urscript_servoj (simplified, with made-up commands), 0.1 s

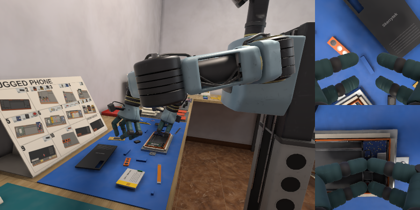R joints 84 28 -111 123 -123 77 14, 363 -51 16, 26 -1 -97, -2 -100 0, 0, tips 19 -7 108, 19 6 108, -19 8 109, -19 -8 109. L joints 76 35 -89 103 -116 94 32, 476 147 58, 15 21 -97, 81 -59 0, 20, tips 19 18 109, 19 -18 109, -19 -19 109, -19 19 109. Torso joints 655. Base. Camera 238 708 326, 20 -96 -21, -97 -21 6
right: servoj([1.4704, 0.4807, -1.9336, 2.1498, -2.1441, 1.3431, 0.2491])
right: rq_move(255)
right: set_thumb([0.019, -0.007, 0.108])
right: set_index([0.019, 0.006, 0.108])
right: set_middle([-0.019, 0.008, 0.109])
right: set_ring([-0.019, -0.008, 0.109])
left: servoj([1.3192, 0.6147, -1.5485, 1.8014, -2.0220, 1.6416, 0.5663])
left: rq_move(209)
left: set_thumb([0.019, 0.018, 0.109])
left: set_index([0.019, -0.018, 0.109])
left: set_middle([-0.019, -0.019, 0.109])
left: set_ring([-0.019, 0.019, 0.109])
set_torso([0.655])
set_base([0.000, 0.000, 0.0000])

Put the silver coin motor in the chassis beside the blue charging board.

right: servoj([1.4733, 0.4843, -1.9323, 2.1558, -2.1421, 1.3454, 0.2497])
right: rq_move(224)
right: set_thumb([0.019, -0.015, 0.109])
right: set_index([0.019, 0.015, 0.109])
right: set_middle([-0.019, 0.016, 0.109])
right: set_ring([-0.019, -0.015, 0.109])
left: set_middle([-0.019, -0.019, 0.110])
set_base([0.000, 0.000, -0.0003])
